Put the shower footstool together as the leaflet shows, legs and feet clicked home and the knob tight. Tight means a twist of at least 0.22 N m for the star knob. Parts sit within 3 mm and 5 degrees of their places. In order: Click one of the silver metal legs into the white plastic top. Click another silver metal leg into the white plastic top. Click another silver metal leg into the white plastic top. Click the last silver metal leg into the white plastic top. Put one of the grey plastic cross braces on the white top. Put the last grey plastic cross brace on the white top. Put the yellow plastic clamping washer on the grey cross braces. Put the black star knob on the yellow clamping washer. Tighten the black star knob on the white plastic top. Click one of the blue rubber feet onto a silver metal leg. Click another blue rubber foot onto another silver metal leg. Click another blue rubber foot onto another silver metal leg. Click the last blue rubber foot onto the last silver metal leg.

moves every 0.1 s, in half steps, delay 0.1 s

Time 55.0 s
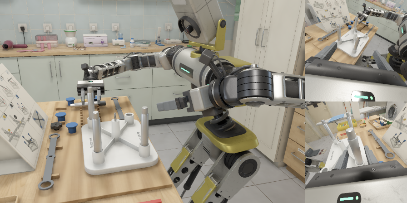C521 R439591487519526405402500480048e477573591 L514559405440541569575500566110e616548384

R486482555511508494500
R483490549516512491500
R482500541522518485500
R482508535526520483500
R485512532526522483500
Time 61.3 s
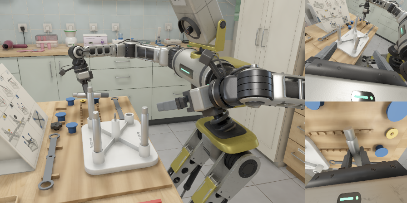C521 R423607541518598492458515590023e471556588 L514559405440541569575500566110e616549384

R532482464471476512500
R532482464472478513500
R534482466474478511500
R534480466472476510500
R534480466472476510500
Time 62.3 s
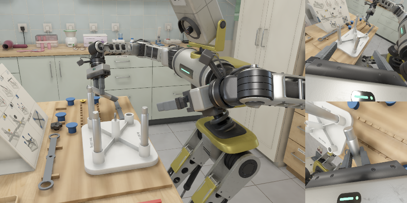C521 R441597523511585449421538548023e486558601 L514559405440541569575500566110e616549384

R535478467471476512500
R536480468472476513500
R535478467474476511500
R535478467472476510500
R535478467472476510500
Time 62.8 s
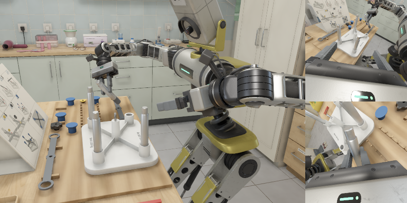C521 R450591514516572432409538519023e490559604 L514559405440541569575500566110e616549384

R538478467472478510500
R536478468474478511500
R538478470472476513500e503494503
R538476470471476512500
R536476468472476510500
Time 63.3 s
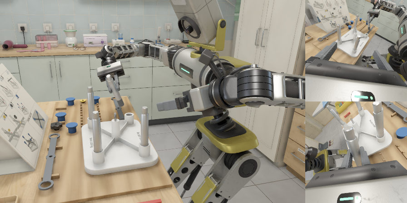C521 R460585505525555420405529490023e492559605 L514558405440541569575500566110e616549384

R538478470472476510500
R538478470471476512500
R537478471472476513500
R537478471474478511500
R534484474475480510500
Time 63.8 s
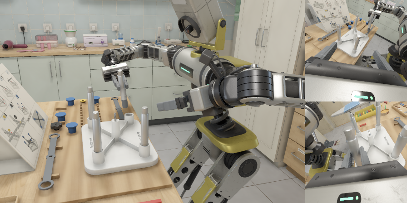C521 R470579497539537415408513463023e490560604 L514559405440541569575500566110e616548384

R530492479479482508500
R523502483483484507500
R516510488489490503500
R508514494493496502500
R503514500499498501500
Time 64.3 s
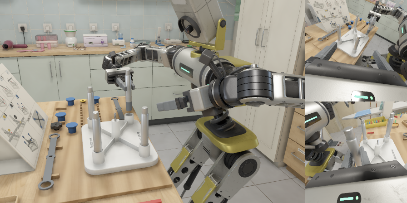C521 R477579492548526416413501451023e487563601 L514559405440541569575500566110e616548384

hold
R500502500
hold
hold
R500506500
R499512501
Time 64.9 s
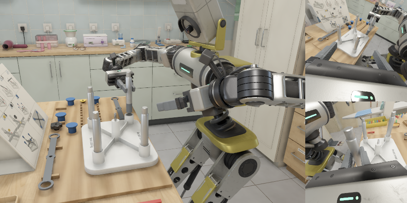C521 R477581492548526416413500450023e486563601 L514559405440541569575500566110e616548384

R499516501
R500520500
R500526500
R500534500
R500540500
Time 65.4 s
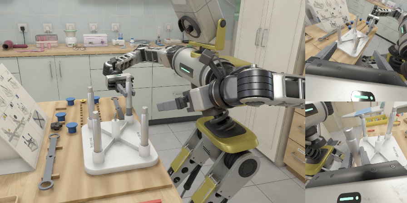C521 R477586493548526416413500450023e486564601 L514559405440541569575500566110e616548384

R500540500
R500536500
R500530500
R500522500
R499526501
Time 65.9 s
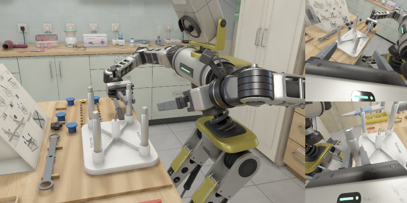C521 R477594493548525416413500450023e486567600 L514558405440541569575500566110e616548384

hold
hold
R500516500
R500508500
R500500500
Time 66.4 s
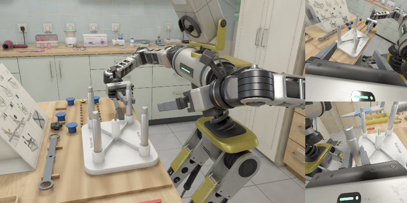C521 R477594492548524416413500450023e486567600 L514559405440541569575500566110e616548384

R500492500
hold
R500492500
hold
hold
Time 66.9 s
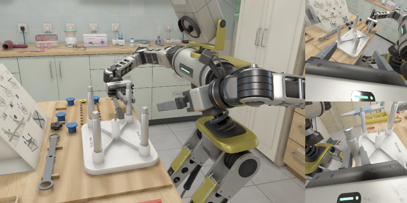C521 R477593492548526416413500450023e486567600 L514558404440541569575500566110e616548384

hold
R500500503
R500504503500500500524
hold
hold
R500504500
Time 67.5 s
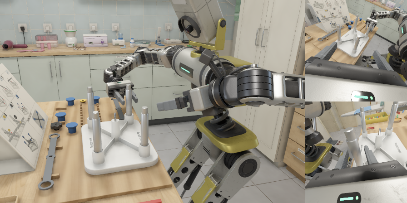C521 R477593493548526416413500450047e486567600 L514558405440541569575500566110e616548384

R499502501
R491492516
R482480532
R476476545501500501500
R473476551506502503500
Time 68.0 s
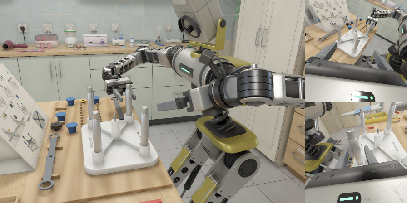C521 R474591497548526416413500450047e488566602 L514559405440541569575500566110e616548384

R473486551514504505500
R480498546522504509500
R484510542528504511500
R488518537533506514500
R488524535536508514500
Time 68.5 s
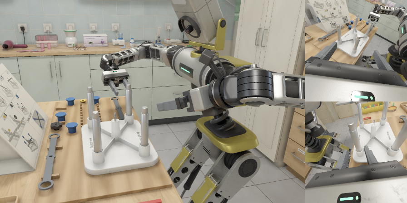C521 R468590510542544421411502454047e494560606 L514559405440541569575500566110e616548384

R489524536536508514500
R489522536535506515500
R489522536535506515500
R489522536536508514500
R489522539536508514500
